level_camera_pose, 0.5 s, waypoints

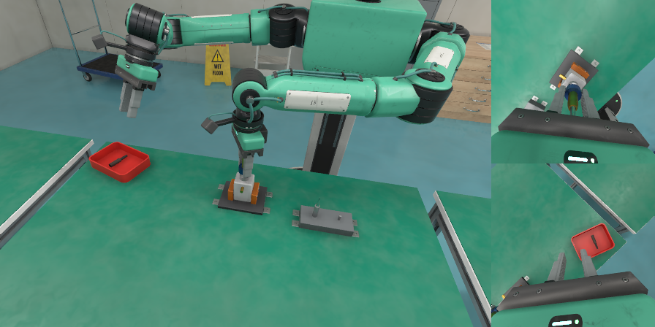R -280 371 652, -30 91 -29, -71 -1 71, 30. L 19 467 557, 0 100 0, -27 0 96, 31. Camera 580, 3 63 77, 100 -4 0
R430593413470591471429499571030 L505617389500600500473500596031

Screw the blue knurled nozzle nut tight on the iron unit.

L505617389500600500473500596044
